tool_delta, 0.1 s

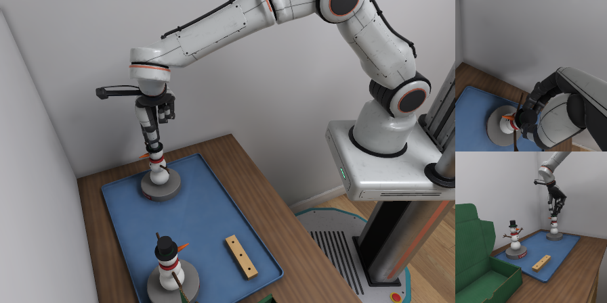R -211 602 712, 3 99 -16, -27 17 95, 23, tips 18 46 176, 34 88 177, 9 91 178, -14 60 80, -31 60 72. Base. Camera 814, 1 67 74, 100 -1 0

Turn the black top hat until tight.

R499498501501504536485t505523493i498490497m499488496r500500500l501499500
